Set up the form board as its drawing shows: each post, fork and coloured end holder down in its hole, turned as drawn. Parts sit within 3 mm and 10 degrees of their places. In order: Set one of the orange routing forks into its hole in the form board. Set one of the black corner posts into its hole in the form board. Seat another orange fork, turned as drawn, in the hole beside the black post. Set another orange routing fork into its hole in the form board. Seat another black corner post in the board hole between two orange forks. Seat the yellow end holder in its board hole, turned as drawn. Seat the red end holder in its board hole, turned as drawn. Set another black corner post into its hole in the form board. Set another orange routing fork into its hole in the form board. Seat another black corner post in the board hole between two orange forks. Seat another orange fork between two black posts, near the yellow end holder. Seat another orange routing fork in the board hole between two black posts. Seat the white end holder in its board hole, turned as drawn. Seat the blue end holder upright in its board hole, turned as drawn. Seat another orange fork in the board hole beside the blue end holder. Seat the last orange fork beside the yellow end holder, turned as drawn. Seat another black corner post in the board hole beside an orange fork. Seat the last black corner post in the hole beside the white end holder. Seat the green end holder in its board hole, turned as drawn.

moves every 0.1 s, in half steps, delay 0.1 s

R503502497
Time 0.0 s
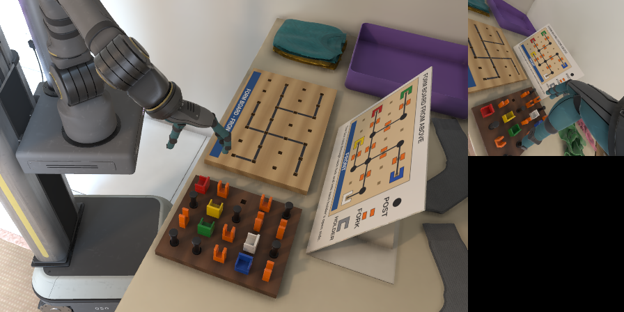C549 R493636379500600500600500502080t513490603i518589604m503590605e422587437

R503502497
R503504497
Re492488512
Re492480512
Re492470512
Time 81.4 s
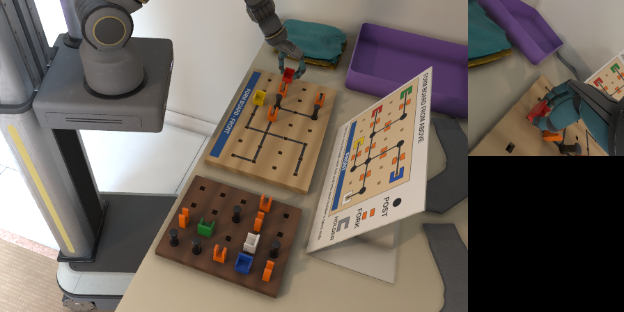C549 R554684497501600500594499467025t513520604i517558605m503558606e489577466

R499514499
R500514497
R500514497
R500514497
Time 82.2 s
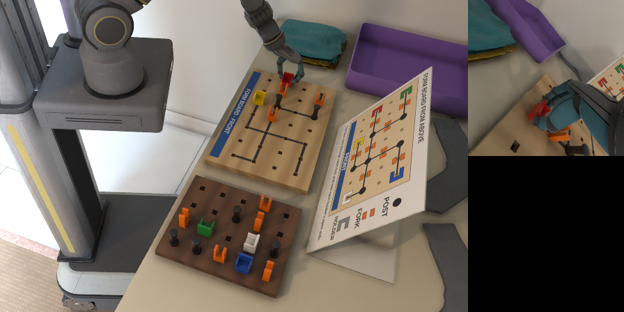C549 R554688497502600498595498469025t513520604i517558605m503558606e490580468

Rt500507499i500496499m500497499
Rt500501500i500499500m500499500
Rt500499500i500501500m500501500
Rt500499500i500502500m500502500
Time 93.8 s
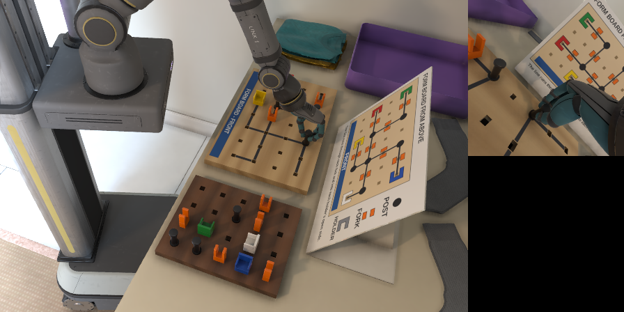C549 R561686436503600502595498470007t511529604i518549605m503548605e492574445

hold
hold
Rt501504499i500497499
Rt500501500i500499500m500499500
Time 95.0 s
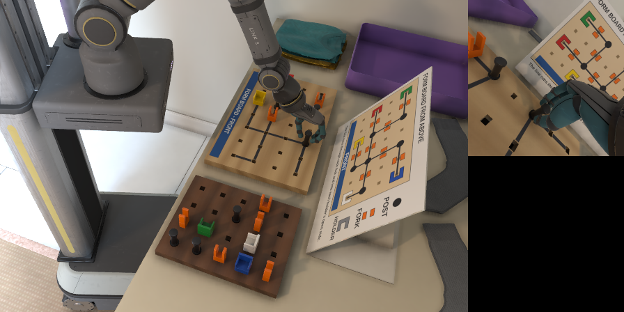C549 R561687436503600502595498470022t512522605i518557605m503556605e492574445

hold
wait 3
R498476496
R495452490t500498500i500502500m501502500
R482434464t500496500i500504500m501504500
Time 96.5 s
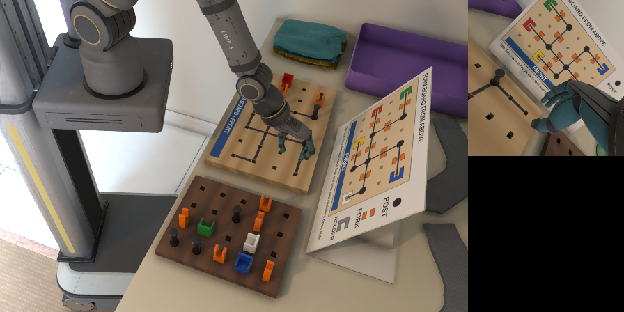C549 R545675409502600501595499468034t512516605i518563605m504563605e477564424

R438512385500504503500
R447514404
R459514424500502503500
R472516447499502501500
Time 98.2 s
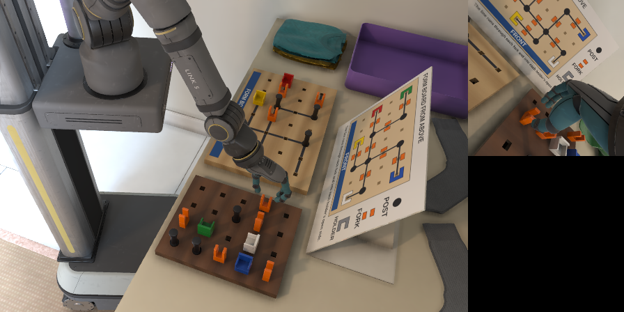C549 R531679384500600500594500466034t512516605i518563605m504563605e466567406

R501534499t501504500i500497500m500497500
R501528496t501506500i500495500m500495500
R501524499t500506500i500495500m500495500
Rt500506500i500495500m500495500
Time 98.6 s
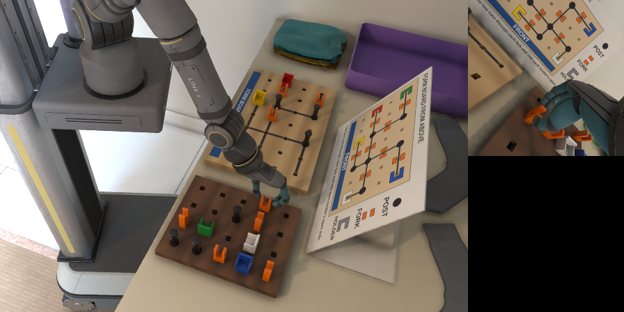C549 R531684384500600500594500466027t513520605i518560605m504560605e469570404

R500508497t500505500i500495500m500495500
Rt500505500i500495500m500495500
Rt500502499i500499499m500499499
Rt500506498i500497499m500499499
R500500497t501511496i500495498m500498498
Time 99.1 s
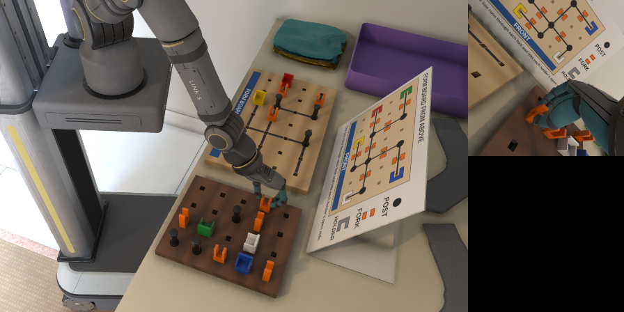C549 R531685384500600500594500466021t513522605i518556606m504556606e469571404

R500480497t501510497m500497499
R501452499i499494499m500496499
R500420508
R500402527
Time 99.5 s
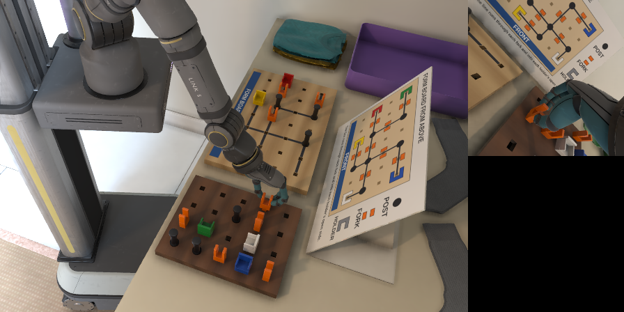C549 R531682384500600500594500466020t513524604i518556605m504556605e468569405

R498416564i500493498
R498444602
R498476629
R498492640
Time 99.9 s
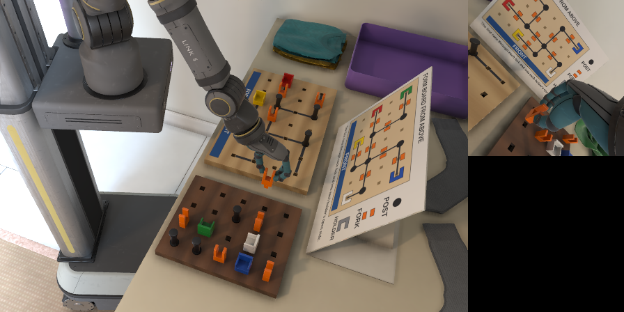C549 R531668393500600500594500466020t513523604i518555605m503556605e462559416

R498500640
R498504637
R498524629
R499544613
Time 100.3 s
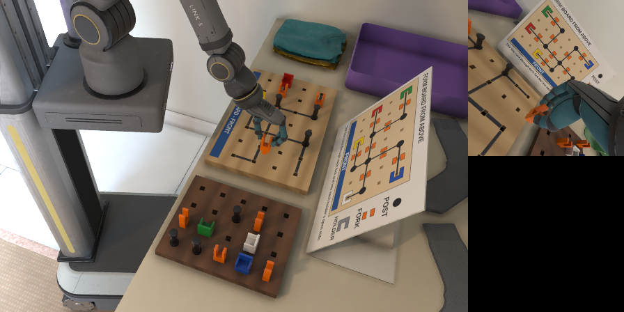C549 R531667416500600500594500465020t513523604i518555605m503556605e465555434

R497562577501498501500
R499566540
R499556513
R501542501
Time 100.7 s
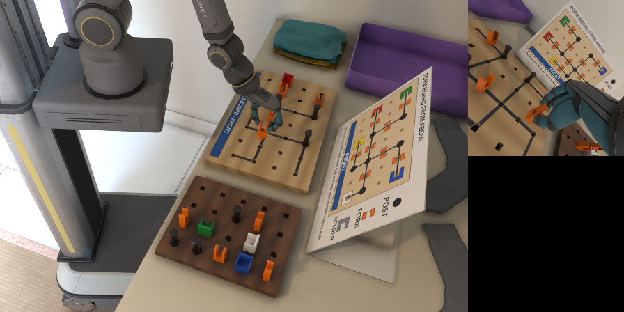C549 R530674432500600500594500466020t513523604i518555605m503556605e472557441

R501524499
hold
hold
hold
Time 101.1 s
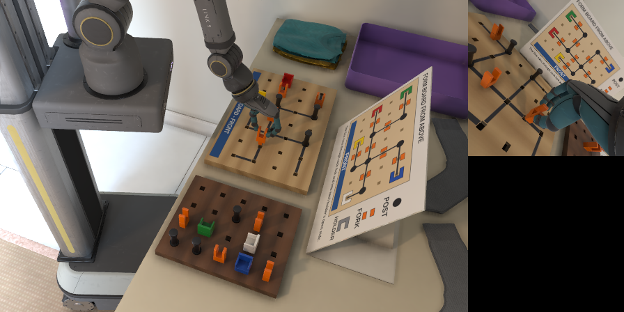C549 R530679432500600500594500466020t513523604i518555605m503556605e476560441

hold
R500508497499500499500
R500512497
R500516497499502499500
R501516496
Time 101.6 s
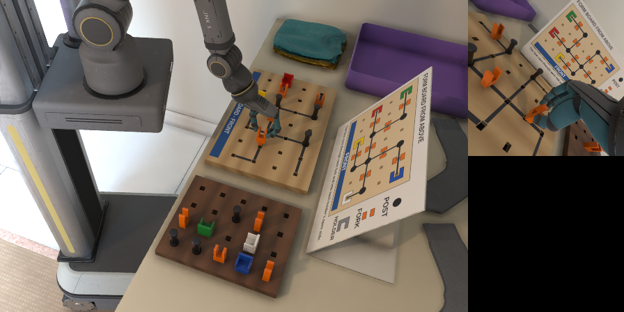C549 R530680432500600499594500466020t513523604i518555605m503556605e477560441

R501516496
R501516496
R500516497
R500516497
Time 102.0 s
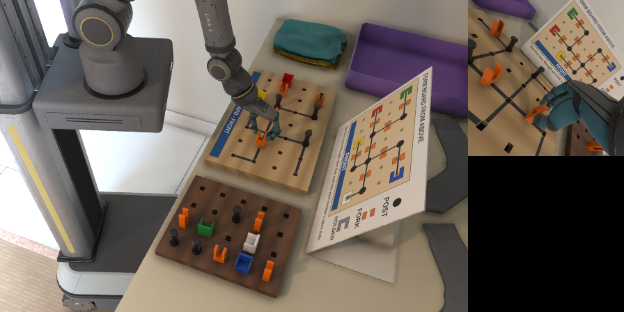C549 R531682432500600499594499465020t513523604i518555605m503556605e479562441

R500516497
R500518497
hold
Rt500507499i500496499m500497499
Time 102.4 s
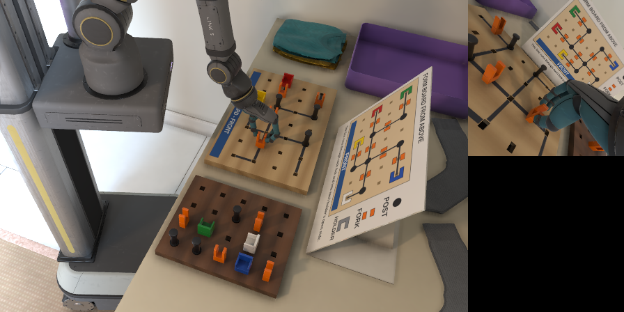C549 R530684432500600499594499465020t513523604i518555605m503556605e481563440

Rt500502500i500499500m500499500
Rt500499500i500501500m500501500
R500502494t500499500m500502500
Rt500498500i500502500m500502500
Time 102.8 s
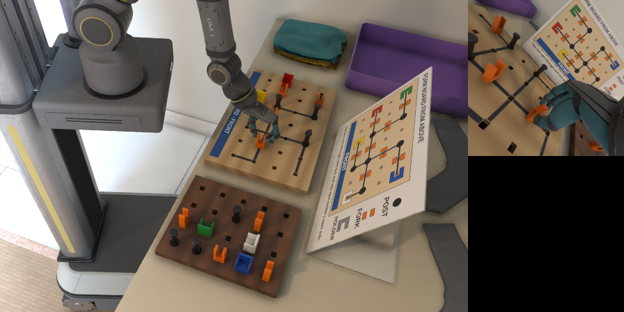C549 R530685432500600499594499465022t512522605i518556605m503556606e482564440

Rt500498500i500503500m500503500
Rt500495500i500505500m500505500
Ri500505500
hold
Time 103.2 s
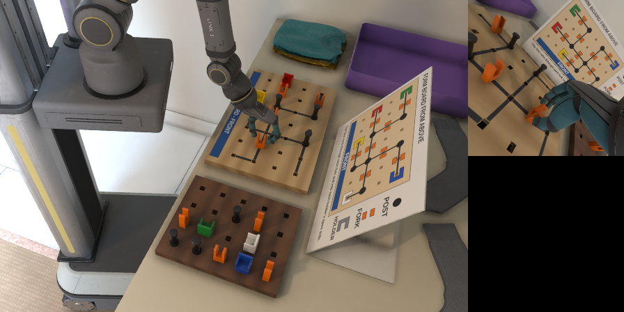C549 R530685432500600499594499465029t512519604i518560605m503560605e482564440

hold
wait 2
R500478494t501502500i500499500m500499500
R498456485501496499500t501507499i500496499m500498499
R490444455501484499500t500503500i500497500m500497500
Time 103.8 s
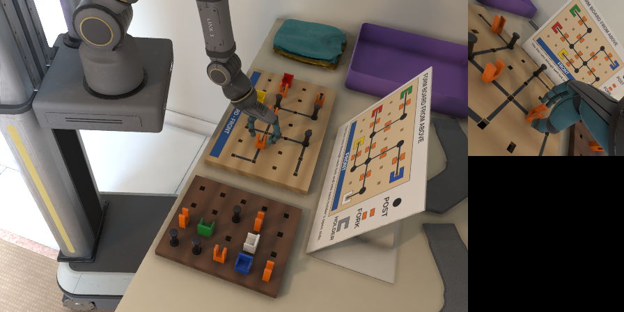C549 R530684432500600499594499465033t512517604i518563605m503562605e481563440

R479450420500470500500t500503500m500499500
R469470389500460500500t500505499i500497500m500498500
R464486377499456501500t500499500i500499500m500499500
R464498377501456501500e441508390
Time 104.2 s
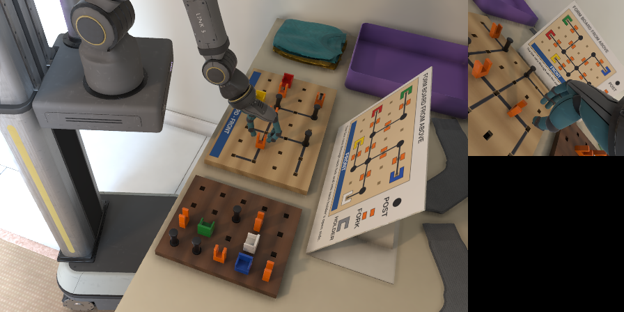C549 R528675423501600499597499477026t513521604i518559605m503560605e471558432

R467500380501458501500i500501500
R469500381500460500500
R467502382497460500500e464520439
R466504384499458501500e490520461
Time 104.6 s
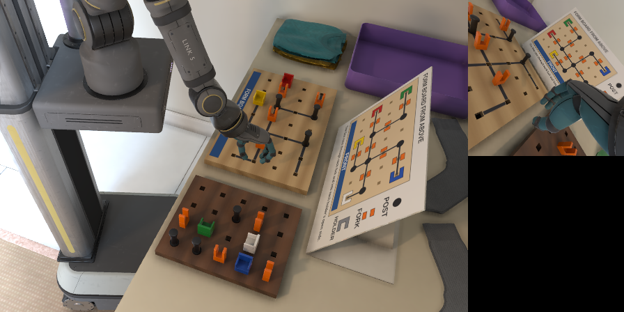C549 R523675404501600500600499501027t513520604i518559605m503559605e461560413

R466508384500456503500
R468512394500454503500
R472516409500454503500
R478518433500460503500
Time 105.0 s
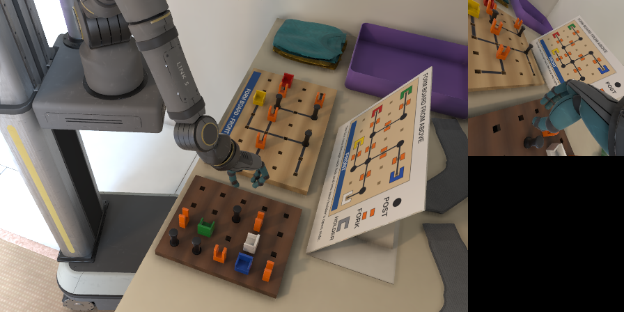C549 R517675385501600500597499525027t513520604i518559605m503559605e461565405

R487518455500474503500
R493516472
R498512485
hold
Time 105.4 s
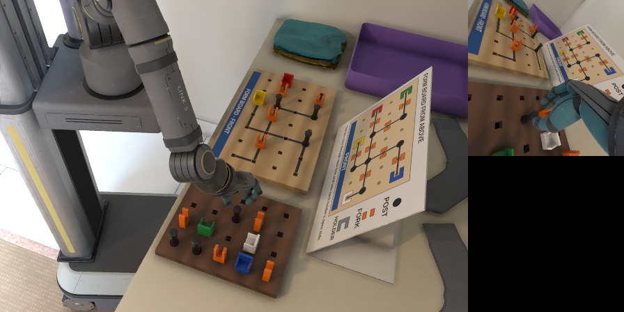C549 R514678376500600500591500542027t513520604i518559605m503559605e463571400

hold
hold
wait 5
R504520498
R503536500
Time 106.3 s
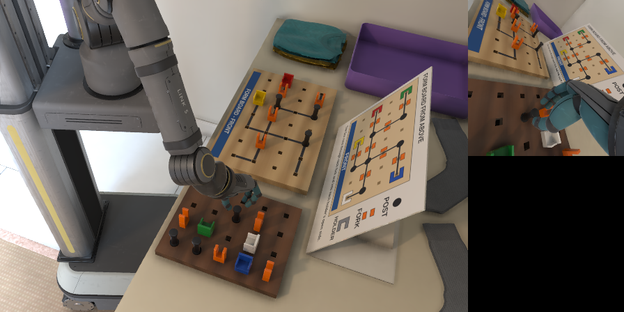C549 R514678376500600500591500542027t513520604i518559605m503559605e463571400

R501544499
R501542499t500502500i500498500m500497500
R501532496t500504500i500495500m500495500
R503524497t500504500m500495500
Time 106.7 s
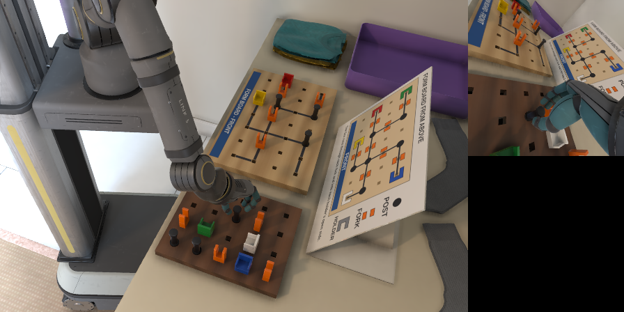C549 R514684376500600500591500542026t513520604i518559605m503559605e464575397

Rt500504500i500495500m500495500
Rt500504500i500495500m500495500
Ri500495500m500495500
Rt500503500i500495500m500495500
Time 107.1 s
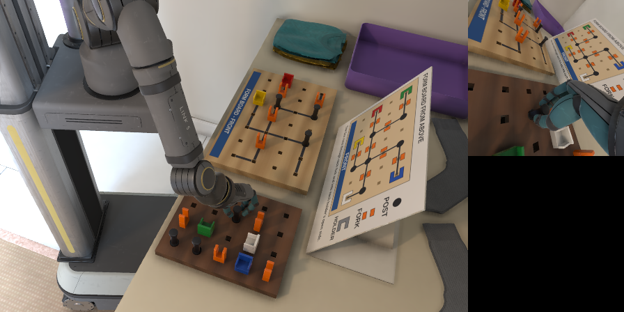C549 R514686376500600500591500542016t513524604i518553605m503553605e465576396

Rt500504500i500495500m500495500
Ri500495500m500495500
Rt500499500i500499500m500495500
R500500497t500501500i500498500m500498500
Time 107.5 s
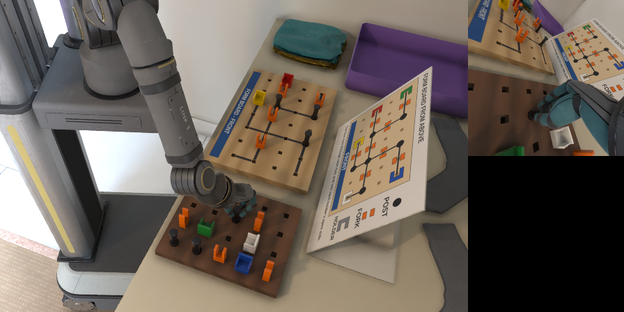C549 R514686376500600500591500542008t513527605i518549606m503547605e465576396

R500480497t500506498i499496498m500499499
R501454499t501509498i499494498
R505422510t500507498i499495498e479440549
R511404526t501507498m500498499
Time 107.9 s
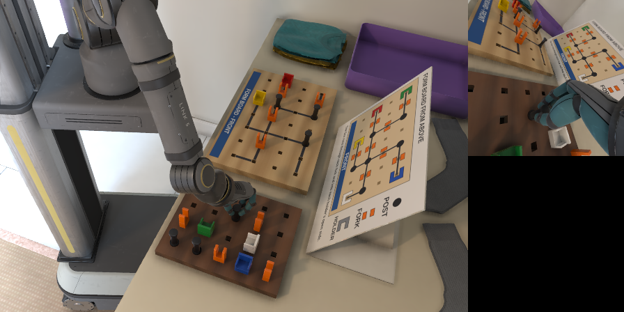C549 R514683376500600500591500542007t513527604i518548606m503546605e464574397

R521418563
R532444598i500494498
R539476623t501508498
R542492634i500493498
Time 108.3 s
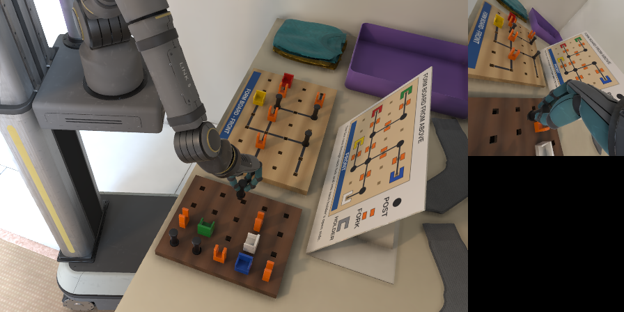C549 R516669384500600500591500542006t513528604i518548606m503545605e462564407

R542500637
R542502640501498499500e502476548
R541502639e503480541
R541502639e507486537
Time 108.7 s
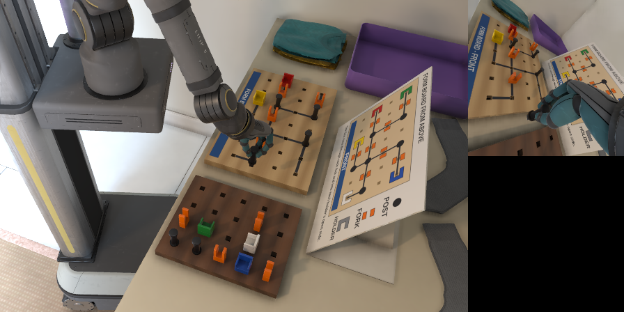C549 R523668407500600500591500542006t513528604i518547606m503545605e462559417

R542502637
R543506636
R542522626
R535542609
